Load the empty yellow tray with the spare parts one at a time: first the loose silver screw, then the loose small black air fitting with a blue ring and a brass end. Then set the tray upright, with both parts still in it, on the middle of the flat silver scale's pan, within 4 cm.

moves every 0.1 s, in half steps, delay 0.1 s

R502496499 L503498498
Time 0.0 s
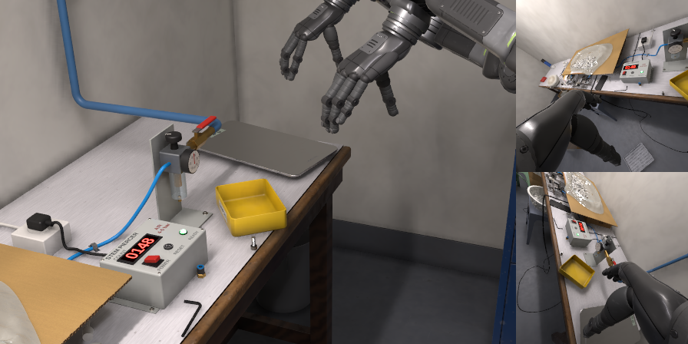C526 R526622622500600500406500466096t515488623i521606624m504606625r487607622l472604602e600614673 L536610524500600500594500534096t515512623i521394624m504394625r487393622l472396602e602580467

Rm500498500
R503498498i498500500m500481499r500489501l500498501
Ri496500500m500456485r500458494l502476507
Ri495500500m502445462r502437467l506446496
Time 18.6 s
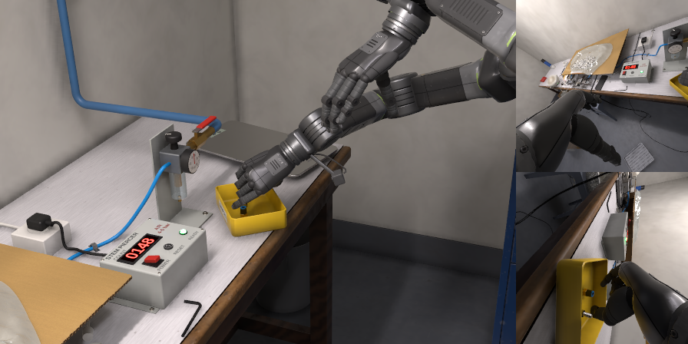C526 R486683595445573541440499420030t515517625i515579626m507543569r490540562l478539555e579649652 L537610524500600500594500534096t515512623i521394624m504394625r487393622l472396602e602580468

R510462503476512490500r500500502
R515464507474514487500m500500501r500500502l500500502
R520472508471516486500r500500502
R524478510468516486500r500500502l501500502
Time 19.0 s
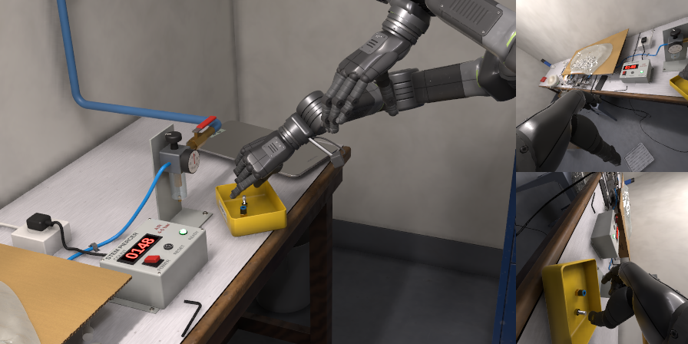C526 R488677596453581533434492425040t515509625i515584625m506543573r490540564l478539557e579646654 L536610524500600500594500534096t515512623i521394624m504394625r487393622l472396602e602580468

R530486511468516486500
R531490513468516486500
R532496511468516486500
R531498513468516486500
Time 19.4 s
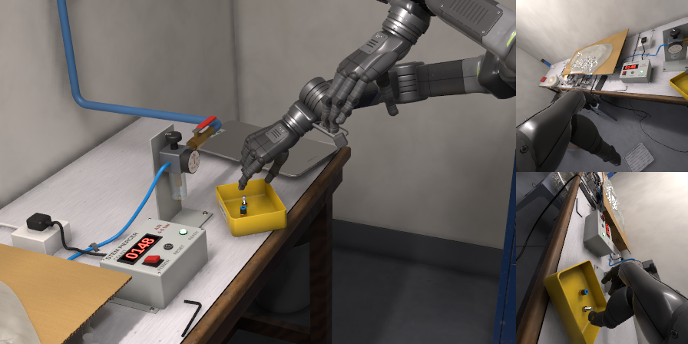C526 R493674598464591519425484436040t515509625i515584625m506543574r490540566l479539559e583643659 L536610524500600500594500534096t515512623i521394624m504394625r487393622l472396602e602580468

R531500513471514486500e529472531
R531500513471514486500
R532500511475512488500
R531500510479510491500
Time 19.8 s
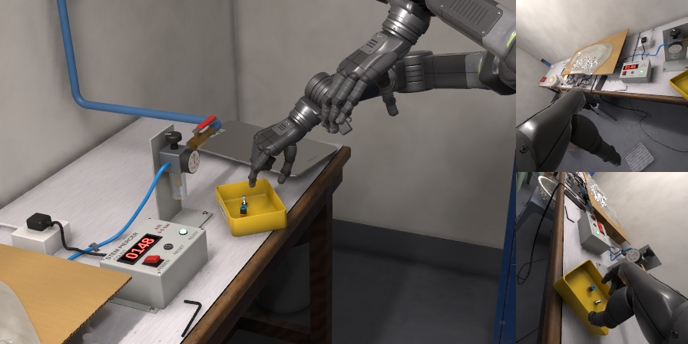C526 R499675600474597503417479448040t515509625i515584625m506543574r490540566l479539559e589638664 L536610524500600500594500534096t515512623i521394624m504394625r487393622l472396602e602580468

R522500507488506494500
hold
hold
hold
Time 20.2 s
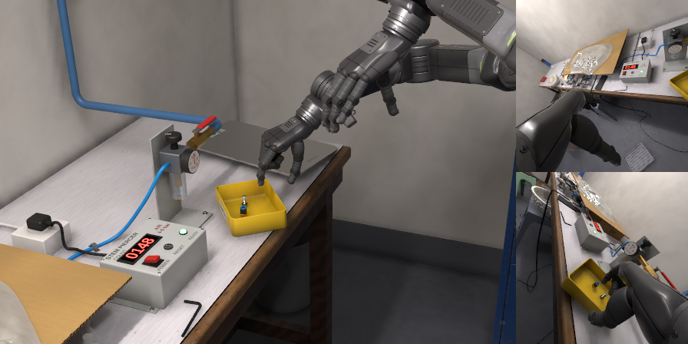C526 R503675601479598495414479454040t515509625i515585625m506543574r490540566l479539559e592634668 L537609524500600500594500534096t515512623i521394624m504394625r487393622l472396602e602580468

Rt500499500i500501500m500500501
Rt500495501i501506501m500501512r500500503l500499501
Rt500487500i504510501m499511532r499501525l501497514
Rt500483499i505517499m498540546r497526550l499509538
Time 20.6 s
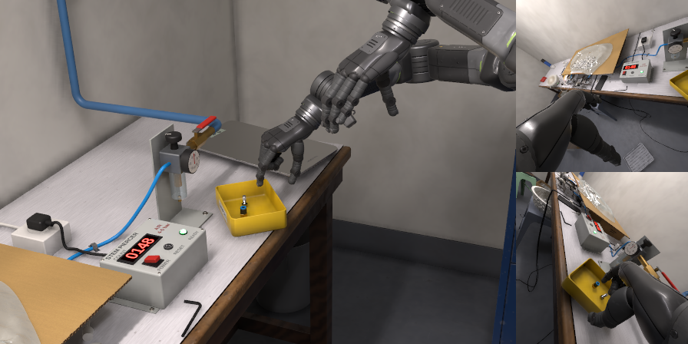C526 R503675601479598495414479454045t515506625i515589626m506543582r490540569l479539560e592634668 L536610524500600500594500534096t515512623i521394624m504394625r487393622l472396602e602580468

Rt500484498i505512499m498559536r495559549l495542546
Ri503509498m499550516r499558528l491561528
Rm500523502r501534506l495550505
Rm500508500r502515498l498527493
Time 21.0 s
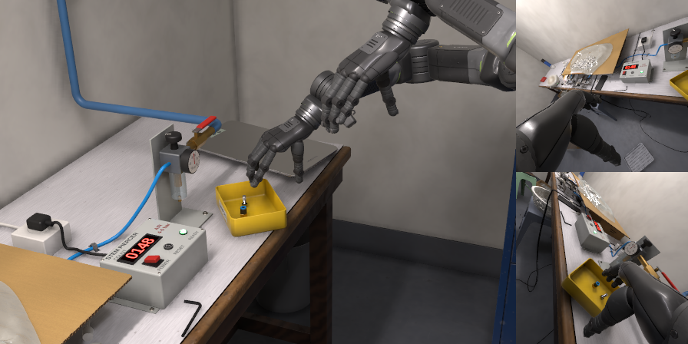C526 R503675601479598495414479454096t515488623i521605625m504603625r487598624l472594607e592634668 L536610524500600500594500534096t515512623i521394624m504394625r487393622l472396602e602580468

Rr500509498l500511495
hold
Rt500507502i500498501m500498500r500499499l500497501
R503500500t500513502i500492501m500492500r500491500l500491504
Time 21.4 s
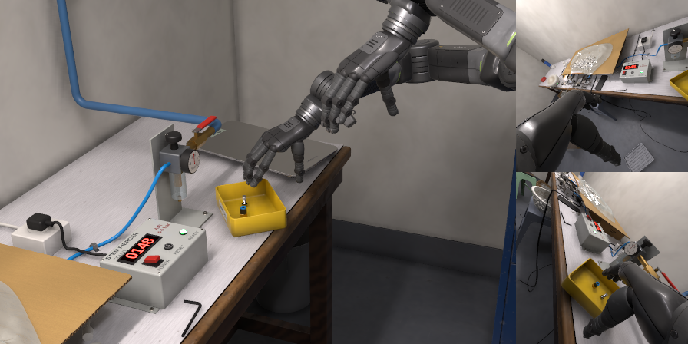C526 R503675601479598495414479454096t515488623i521605624m504606626r488607622l472604603e592634668 L536610524500600500594500534096t515512623i521394624m504394625r487393622l472396602e602580468

R503506500498500501500t500516501i500488501m500489500r500488500l500493503
R503512500i500488500m500489500r500488500l500495502
R502514499t500509500i500490500m500489500r500488500l501493503
R502516499t500511500i500489500m500489500r500488500l501488503
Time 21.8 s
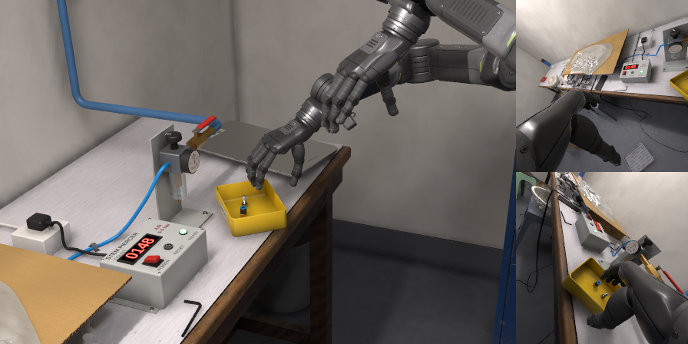C526 R503677601478597494414478454073t515504624i521591626m504593626r488592621l472594607e593634668 L536610524500600500594500534096t515512623i521394624m504394625r487393622l472396602e602580468

R503516498t500513500i500489500m500488500r500488500l500485502
R503516498t500511500i500489500m500488500r500488500l500487500
R503516498t500509500i500488500m500488500r500488500l500490500
R502516499t500509500i500489500m500487500r500490500l500496500
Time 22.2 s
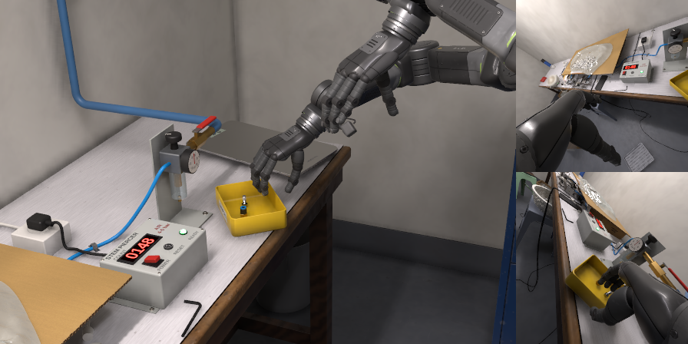C526 R503681601478597494414478454041t515519625i521575626m504576626r488574622l473576609e593636668 L536610524500600500594500534096t515512623i521394624m504394625r487393622l472396602e602580468

R503516500t501505499i500496499m500497499r500495500l500496500
R503516500t501500500i500497500m500498500r500499500l500499500
R502516499t500500499i500499500m500499500r500498500l500496500
R502518499t501513497i500492498m500494499
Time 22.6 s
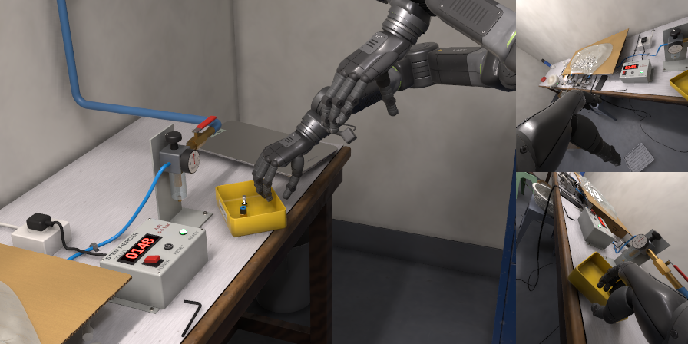C526 R503685601478597494414478454032t515524624i521569626m504571625r488569622l472573609e593636667 L536610524500600500594500534096t515512623i521394624m504394625r487393622l472396602e602580468

R502516499t500501500i500499500m500498500r500499500l500499500
R503510498t500502500i500498500m500499500l500499500
Rt499496501i500503501
hold
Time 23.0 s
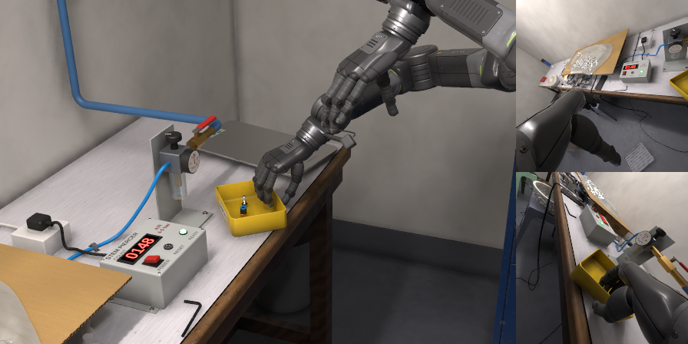C526 R503688601478597494414478454024t515528624i521566625m504567625r488568622l472570609e593638667 L536610524500600500594500534096t515512623i521394624m504394625r487393622l472396602e602580468

hold
Rt500503501i500495500m500495500r500495500l500495500
Ri500495500
Rt500504500i500495500m500495500r500495500l500494500
Rt500505500i500495500m500495500r500495500l500494500
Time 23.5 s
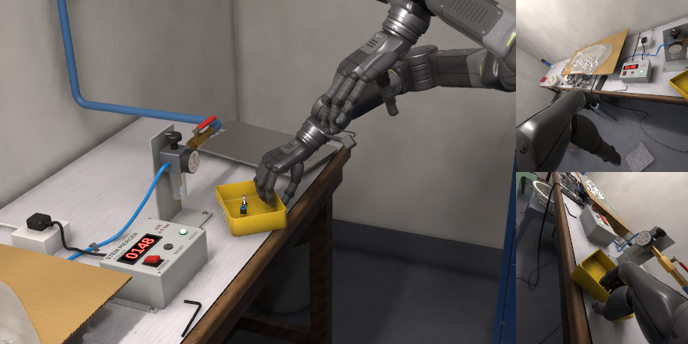C526 R503688601478597494414478454018t515530625i521562625m504563625r488563622l472564609e593638667 L536610524500600500594500534096t515512623i521394624m504394625r487393622l472396602e602580468

Rt500505500i500495500m500495500r500495500l500494500
Rt500504500i500494500m500495500r500495500l501494500
Rt500505500i500494500m500495500r500495500l501494500
Rt500505500i500494500m500495500r500495500l500494500
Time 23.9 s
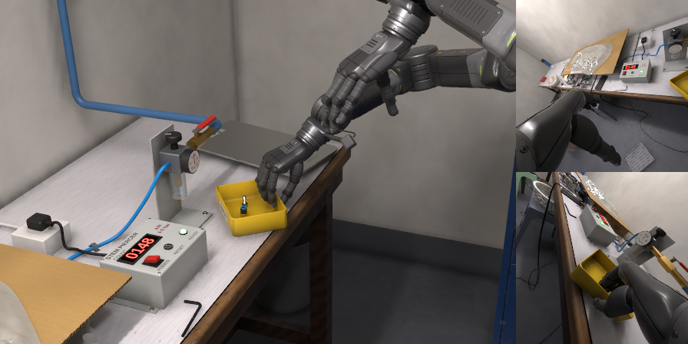C526 R503688601478597494414478454007t515535625i521557626m504557625r488558622l472558610e593638667 L536610524500600500594500534096t515512623i521394624m504394625r487393622l472396602e602580468

Rt500505500i500494500m500495500r500495500
Rt500505498i500496498m500499499r500494500l500497500
Rt502517493i499489495m500497498r500494500l500497500
Rt503529486i498483492m501494496
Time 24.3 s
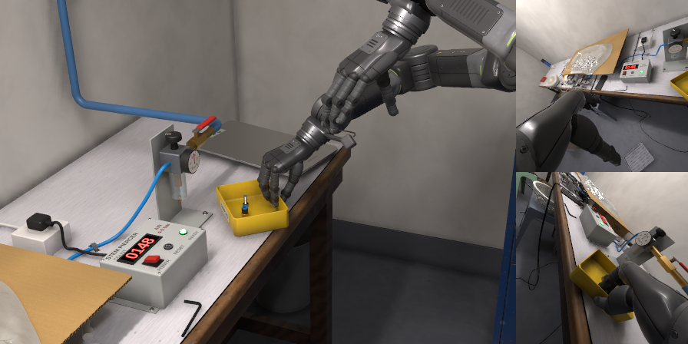C526 R503688601478597494414478454000t515538625i521554626m504552625r488551622l472552610e593638667 L537610524500600500594500534096t515512623i521394624m504394625r487393622l472396602e602580468

Rt504532483i498481491m501492496r501495497
Rr501493497
R503492500t504530485i500479490r501495497
R503480500
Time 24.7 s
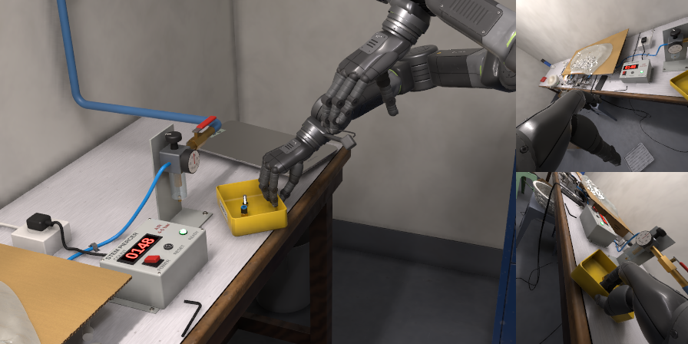C526 R503688601478597494414478454000t516541623i521554626m505552624r488548622l472550610e593638667 L536610524500600500594500534096t515512623i521394624m504394625r487393622l472396602e602580468

R502468499r501496498
R502460499
R502458499
R503460500
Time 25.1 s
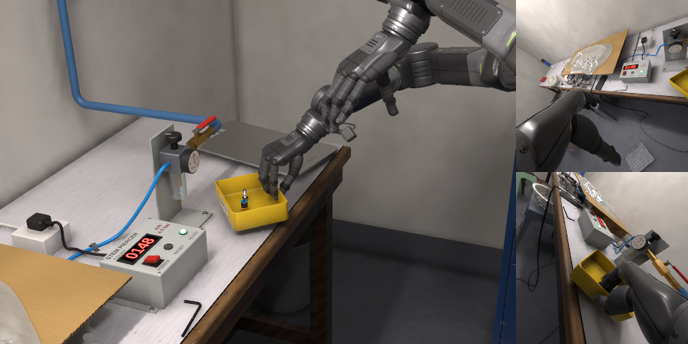C526 R503682601479597494414478454000t517541623i522554626m505551624r488549622l472550610e593636667 L536610524500600500594500534096t515512623i521394624m504394625r487393622l472396602e602580468

R502468499
R502482499
hold
hold
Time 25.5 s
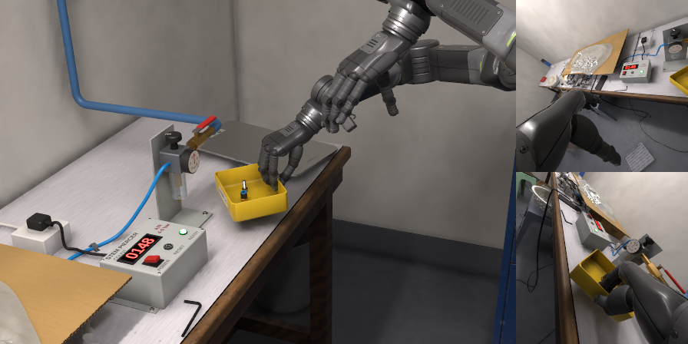C526 R503678601479597494414478454000t517541623i522554626m505551624r488549622l472550610e593634668 L536610524500600500594500534096t515512623i521394624m504394625r487393622l472396602e602580468

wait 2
R506496515498508501500t501530485
R507496534500518503500
R510494559501528502500
R510496574501532502500
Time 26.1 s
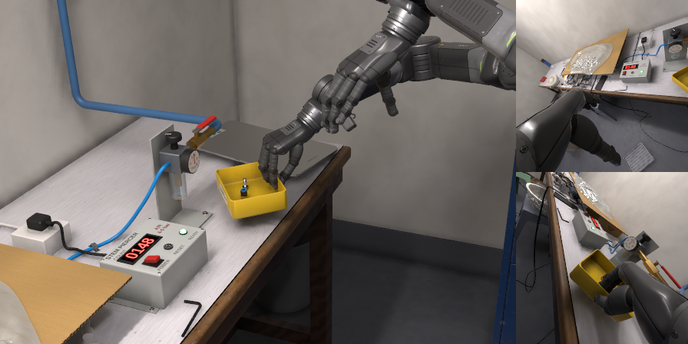C526 R504678604478597495412478459000t516541624i522554626m505552624r488549622l472550610e594632669 L536610524500600500594500534096t515512623i521394624m504394625r487393622l472396602e602580468

R511494588500534500500
R511496592500536500500
R511496595501540502500
R512496594501540502500
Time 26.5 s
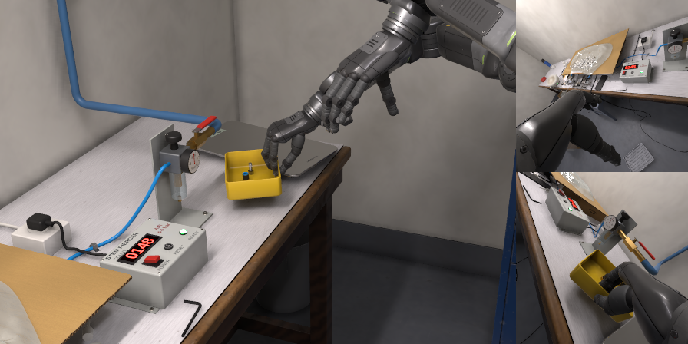C526 R505678623477597501404477483000t516541624i522554626m505552624r488549622l472550610e601613673 L537610525500600500594500534096t515512623i521394624m504394625r487393622l472396602e602580468

R512496594501540502500t501529485r501494497
R511494595501540502500
R512496597501540502500
R511494595501540502500
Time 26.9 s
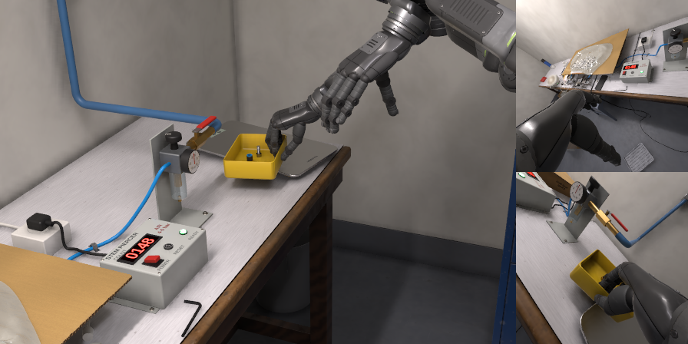C526 R507678640477597507403477506000t516541624i522554626m505551624r488548622l472550610e603604673 L536610524500600500594500534096t515512623i521394624m504394625r487393622l472396602e602580468

R512496594501536502500
R511496592500534500500
R510502584500530500500
R509508572501528502500
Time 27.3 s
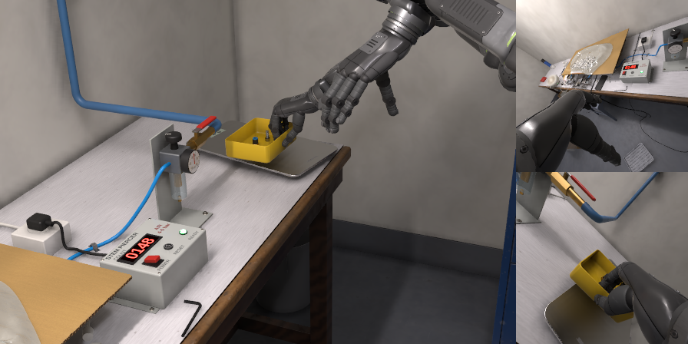C526 R509677661479597513409476533000t516541624i522554626m505551624r488548622l472550610e607599673 L536610524500600500594500534096t515512623i521394624m504394625r487393622l472396602e602580468

R506518547
R504524524
R504522509
R504514502
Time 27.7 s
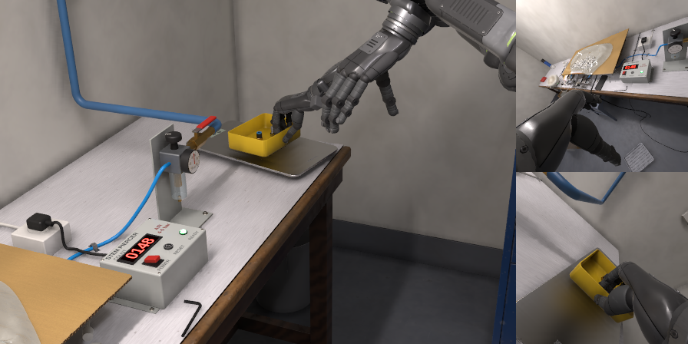C526 R510681669480597515412476541000t516541624i522554626m505551624r488548622l472550610e606600673 L536610525500600500594500534096t515512623i521394624m504394625r487393622l472396602e602580467

R502506499
R502500499
R502498499500502500500
hold
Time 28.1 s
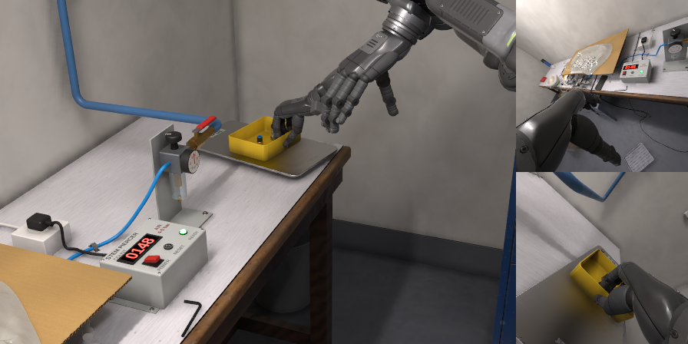C526 R510683670480597515412475541000t516541624i522554626m505551624r488548622l472550610e606602674 L537610524500600500594500534096t515512623i521394624m504394625r487393622l472396602e602580467

hold
hold
R502496499500498500500t500515494i498489495m500496498r501497498
Rt499500500i500499500m500499500r500499500
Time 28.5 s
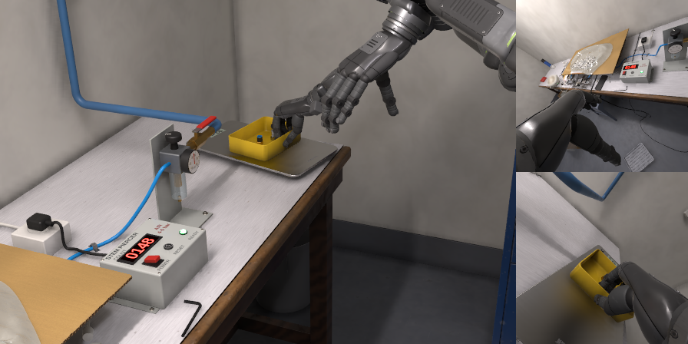C526 R510683670480597515412476542000t516541624i522553626m505551624r488548622l472550610e606602674 L536610524500600500594500534096t515512623i521394624m504394625r487393622l472396602e602580467

Rt500499500i500501500m500501500r500501500l500501500
Rt500499500i501502500m500502500r500502500l500502500
R504496499t500499500i500502500m500503500r500503500l500503500
R504492499t500498500i500502500m500503500r500503500l500504500
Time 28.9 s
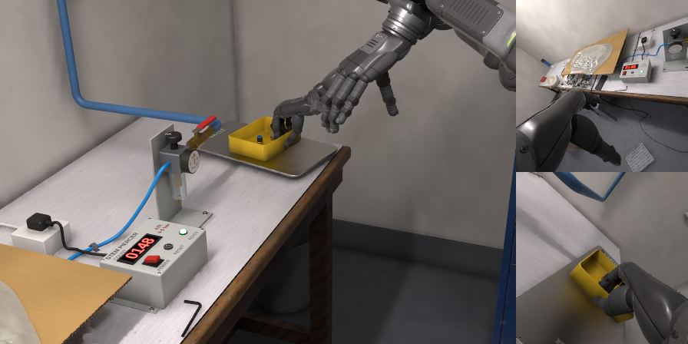C526 R510683670480597515412476541001t516538624i522556626m504553625r488550622l472551610e606602674 L536610524500600500594500534096t515512623i521394624m504394625r487393622l472396602e602580467

R502478499t499491500i500509499m500509500r500511500l500510500
R500460497t499486500i499513499m500513500r500515500l499517500
R503436498t499484500i499516499m500513500r500518500l500516500
R507420495m500512501r500511500
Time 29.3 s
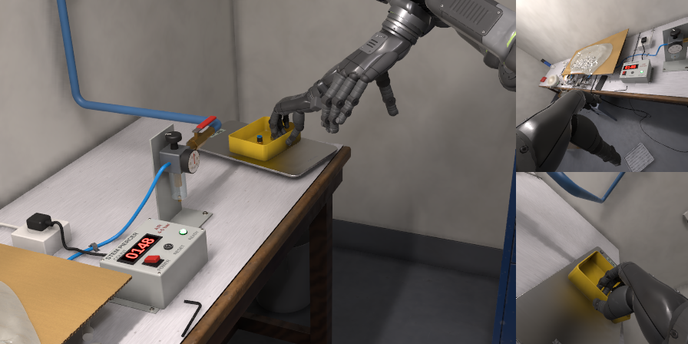C526 R510680670480597515412476541018t516530624i522564625m504562624r488560622l472562610e607599673 L536610525500600500594500534096t515512623i521394624m504394625r487393622l472396602e602580468

R517416486r500509500l501509500
R528422473
R544438459
R554454452500502500500
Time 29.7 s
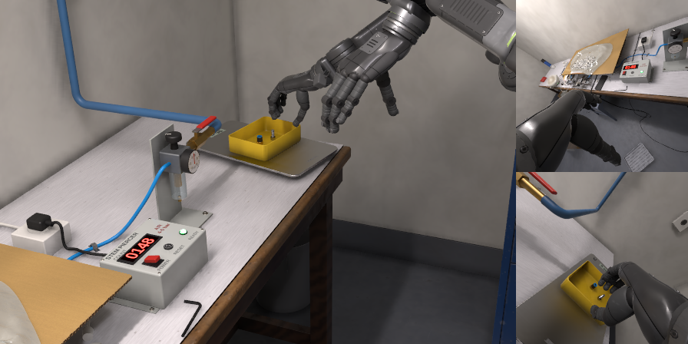C526 R512665667480597515412476541040t515519624i521575625m504573625r488574622l472576610e611589671 L537610524500600500594500534096t515512623i521394624m504394625r487393622l472396602e602580467

R553472453
R542482463
R525490477
hold
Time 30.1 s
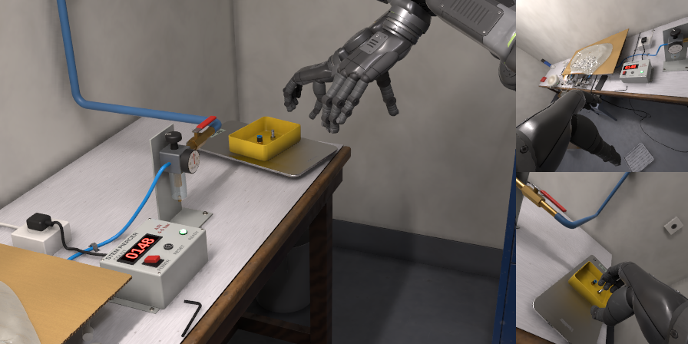C526 R522659659480597515413475542040t515519624i521575625m504574625r488575622l472577610e618582670 L537609524500600500594500534096t515512623i521394624m504394625r487393622l472396602e602580468

hold
hold
hold
hold
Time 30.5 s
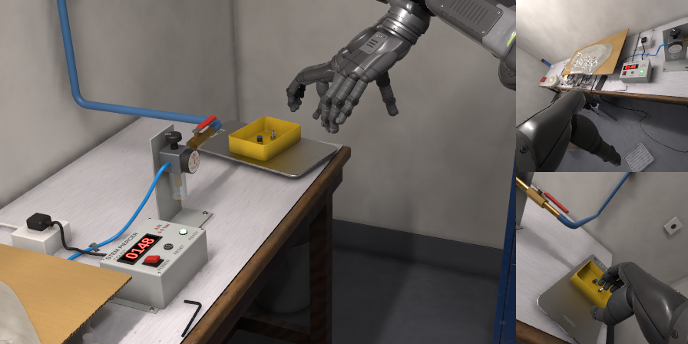C526 R523658658480597515412476542040t515519624i521575625m504574625r488575622l472577610e618581669 L536610525500600500594500534096t515512623i521394624m504394625r487393622l472396602e602580468

hold
hold
hold
hold
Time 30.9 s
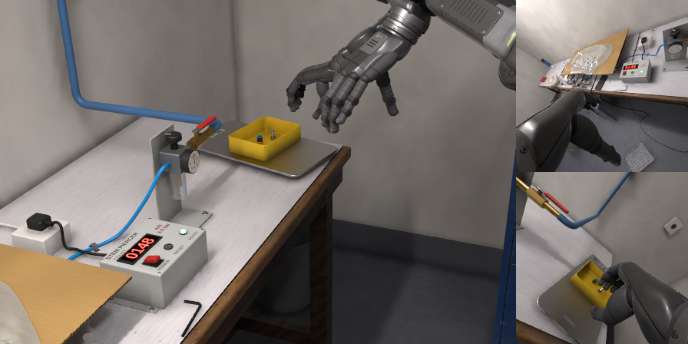C526 R523658658480597515412476542040t515519624i521575625m504574625r488575622l472577610e618581669 L537610524500600500594500534096t515512623i521394624m504394625r487393622l472396602e602580468

hold
hold
hold
hold
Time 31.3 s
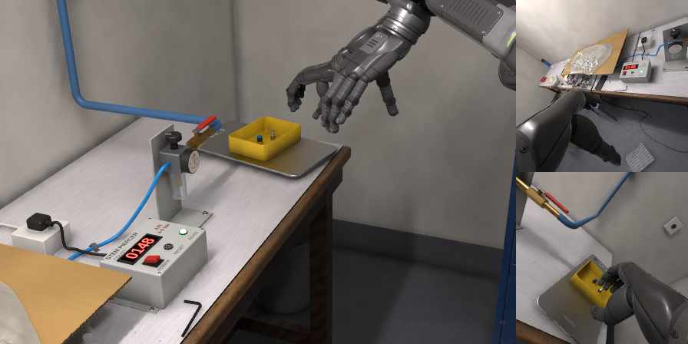C526 R523658658480597515412476542040t515519624i521575625m504574625r488575622l472577610e618581669 L536610524500600500594500534096t515512623i521394624m504394625r487393622l472396602e602580468

done
